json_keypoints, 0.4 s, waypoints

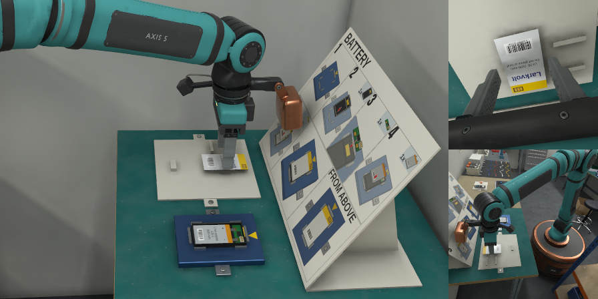R 782 89 37, 0 0 -100, 39 92 0, 62. Camera 212 -779 716, 46 70 -54, 86 -50 7
{"arm": {"points": [782.0, 88.9, 157.3, 765.4, 51.1, 37.4, 797.6, 127.0, 37.3]}}

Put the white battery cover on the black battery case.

{"arm": {"points": [782.6, 89.6, 143.9, 766.0, 51.9, 23.9, 798.3, 127.8, 23.9]}}
